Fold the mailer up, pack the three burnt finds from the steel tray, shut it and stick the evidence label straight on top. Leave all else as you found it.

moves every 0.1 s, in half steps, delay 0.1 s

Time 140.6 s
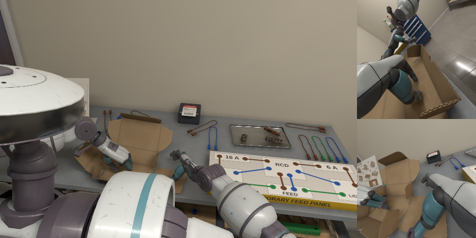C533 R492708469421560510513500599119t521456630i530660631m505660632e590676340 L445712473505598521402501520017t520468653i523415654m509446591e318653421

R465522524500488500500
R463510517
R466506509
R470504501
R480504489
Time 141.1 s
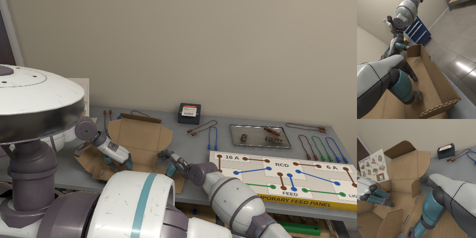C533 R484712472420560504505500600119t521456630i530660631m506660632e586680346 L445712473505598521402501521017t520468653i522415654m509446591e318653421

R487504479
R491504472
R491502472e508496480
R486504480500508500500e497512480
R479504493500516500500e476538476
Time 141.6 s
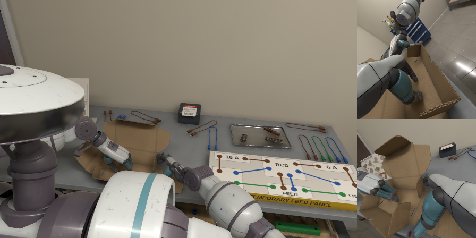C533 R480712465420560505506500600119t521456630i530661630m505660632e586682341 L445712473505598521402501521017t520468653i523415654m509446591e318653421

R473506499499524501500
R473504504499526501500i500498502
R483504506499518499500i501497502
hold
R497504506
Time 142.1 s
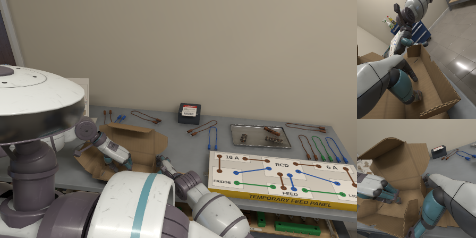C533 R475712465422560519524500597119t521456630i530661629m506660632e576695335 L445712473505598521402501520017t520468653i522415654m509446591e318653421

Ri501497502
Rt500502501i500499501m500498502
R499504507t500506504m500494505
R499504510t500508509m500491508
R497504511t501511510i500499500m500490509
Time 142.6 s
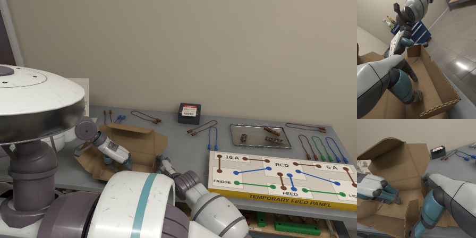C533 R474712466423560519524500597119t521458632i530660630m506656635e575695336 L445712473505598521402501521017t520468653i523415654m509446591e318653421

R496504513500500500500t501513510m500501499
R494504511t501513508
R493506513
R494506514
R493506516
